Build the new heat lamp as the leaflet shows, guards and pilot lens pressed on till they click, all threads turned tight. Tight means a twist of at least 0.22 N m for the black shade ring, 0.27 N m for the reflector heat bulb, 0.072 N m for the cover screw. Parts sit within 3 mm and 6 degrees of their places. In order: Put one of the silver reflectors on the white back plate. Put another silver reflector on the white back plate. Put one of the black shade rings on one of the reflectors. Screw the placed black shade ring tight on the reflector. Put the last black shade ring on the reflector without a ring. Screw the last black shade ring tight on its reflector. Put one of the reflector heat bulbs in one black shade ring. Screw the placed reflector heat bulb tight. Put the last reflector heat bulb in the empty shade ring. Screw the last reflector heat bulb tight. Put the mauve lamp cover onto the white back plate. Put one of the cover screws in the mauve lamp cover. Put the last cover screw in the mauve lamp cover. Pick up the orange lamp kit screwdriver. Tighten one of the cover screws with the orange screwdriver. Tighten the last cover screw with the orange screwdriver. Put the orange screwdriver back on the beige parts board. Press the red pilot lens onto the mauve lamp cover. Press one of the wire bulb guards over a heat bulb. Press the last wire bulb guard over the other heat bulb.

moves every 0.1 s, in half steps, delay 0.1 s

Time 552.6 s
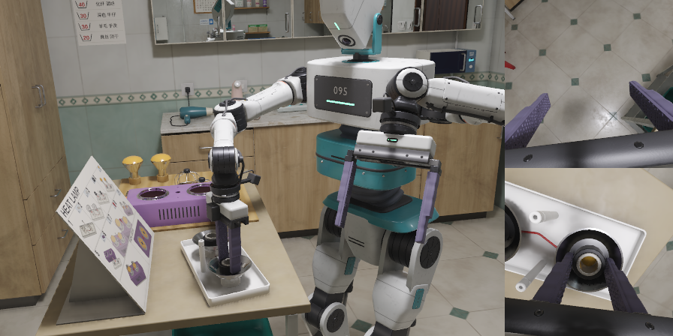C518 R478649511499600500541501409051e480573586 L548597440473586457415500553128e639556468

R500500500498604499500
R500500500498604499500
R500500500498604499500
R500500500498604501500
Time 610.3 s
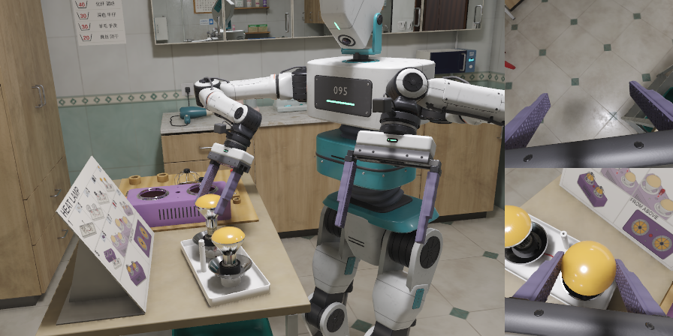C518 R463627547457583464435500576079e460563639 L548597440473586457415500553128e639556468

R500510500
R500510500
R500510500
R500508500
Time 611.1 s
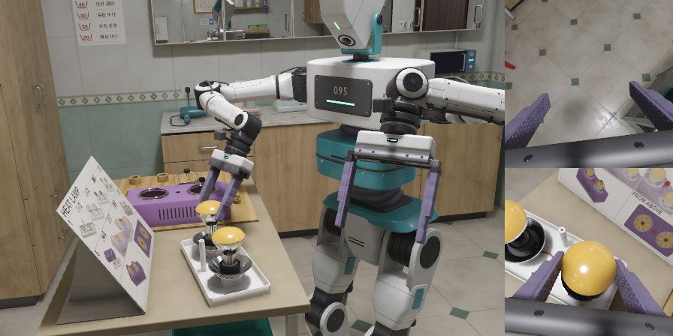C518 R463631547457583464435500576079e460565639 L548597440473586457415500553128e639556468

hold
hold
R500500500
hold
hold
hold
R500500500500500500510
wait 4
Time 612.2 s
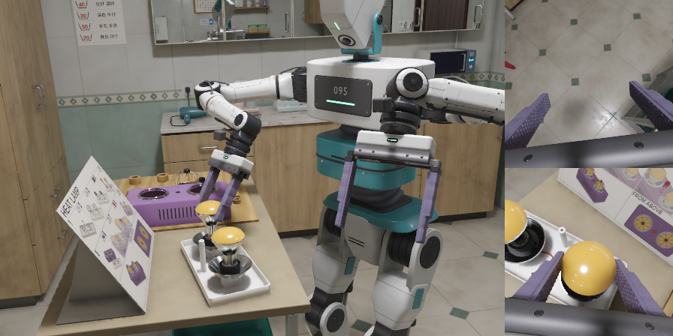C518 R463631547457583464435500576079e460565639 L548597440473586457415500553128e639556468

hold
R500502500503500497500
R501504502512500487500
R503506503518500480500
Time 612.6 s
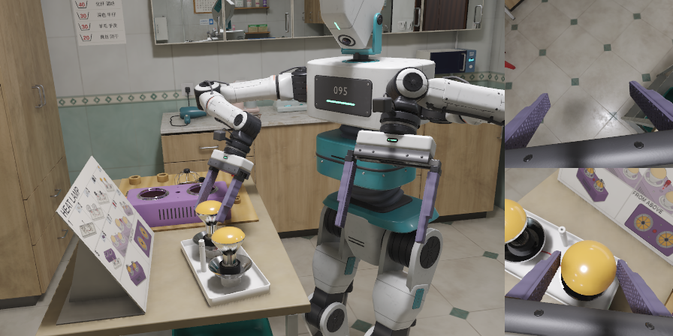C518 R463631547458583464435500576089e460565639 L548596440473586457415500553128e639556468

R505504503521500477500
R505502505521500475500
R503500503521500475500
R505500503521500475500
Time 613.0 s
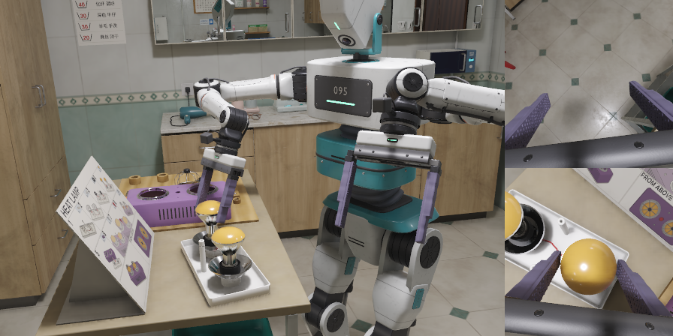C518 R464632548473594478435500576089e460562635 L548597440473586457415500553128e639556468

R505500503521500475500
R503500503521500477500
R503498503518500478500
R503498503513500483500
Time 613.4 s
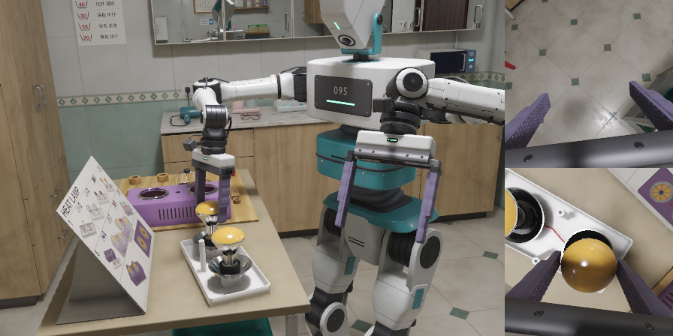C518 R465632549494600496435500576089e460562626 L548597440473586457415500553128e639556468

R501500502506500491500
hold
R500500500
hold
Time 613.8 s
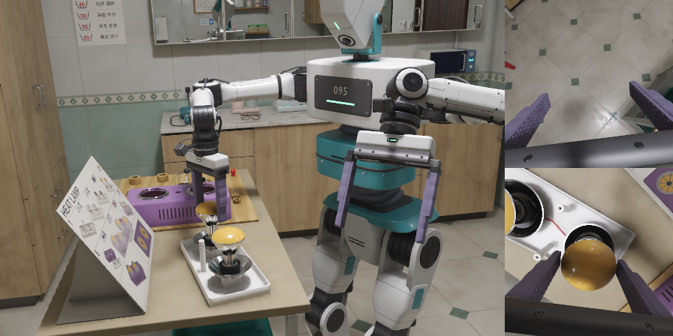C518 R465632549501600500435500576089e461562624 L548597440473586457415500553128e639556468

R500498500
R501496498499500502500
R501496498499484502500
R501498498500444500500
R498500499500428500500
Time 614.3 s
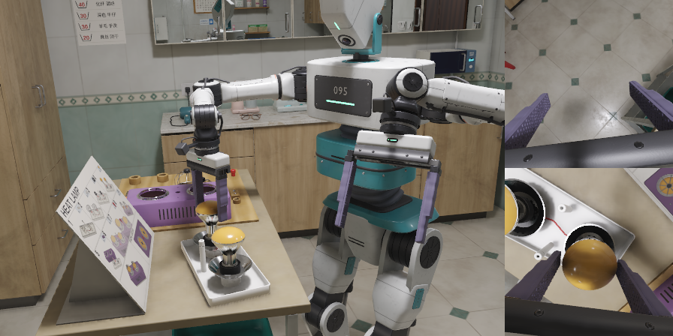C518 R465631549500600500427500568089e461561624 L548597440473586457415500553128e639556468

R498500499500456500500
R500500500
hold
R500500500500500500485
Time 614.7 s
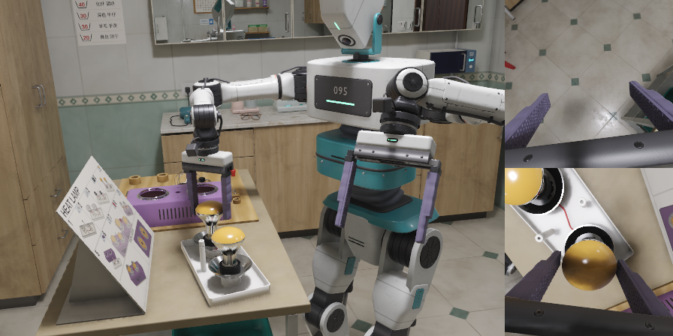C518 R465631549500600500411500545089e461561624 L548597440473586457415500553128e639556468

hold
hold
hold
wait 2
R502500501500518500500e499492502
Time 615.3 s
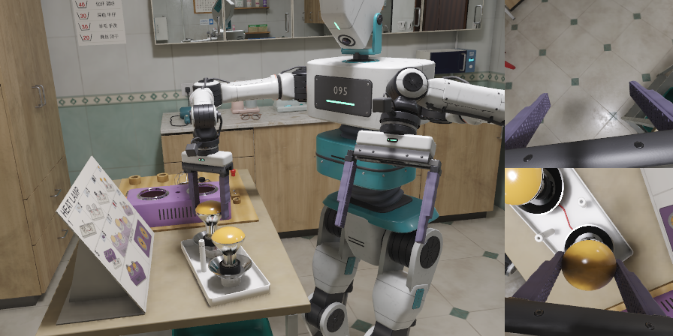C518 R465631549500600500411500545079e461561624 L548597440473586457415500553128e639556468

R502500501500560500493
R502500501500594500504
R502500501500606500500
R502500501500608500500
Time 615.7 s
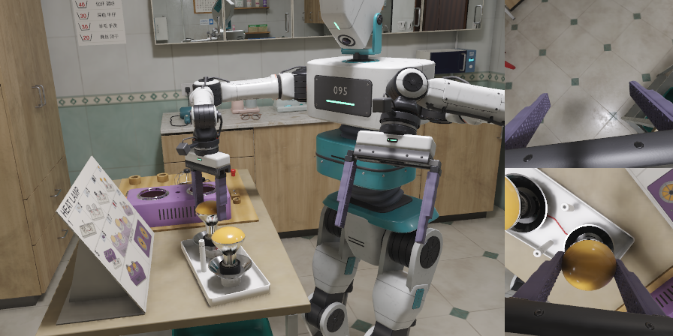C518 R465631549500600500436500577079e461561624 L548597440473586457415500553128e639556468

R502500501500608500500
R502500501500608500500
R502500501500608500500
R502500501500608500500e500498500
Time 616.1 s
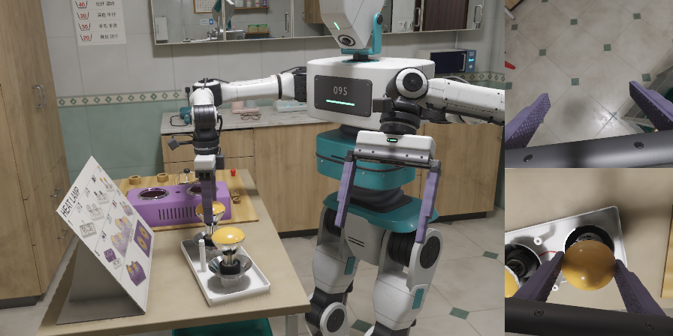C518 R465631549500600500524500597079e461562624 L548597440473586457415500553128e639556468

R502500501500608500500
R502500501500600500500
R502500501500580500500
R502500501500554500500
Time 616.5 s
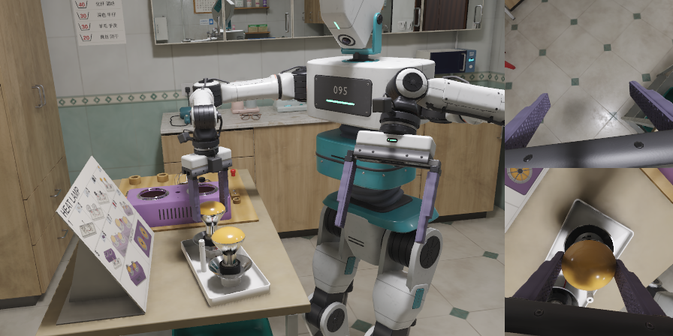C518 R465632549500600500581500559079e461562624 L548597440473586457415500553128e639556468

R502500501500526500500
hold
hold
R502500501500498500510
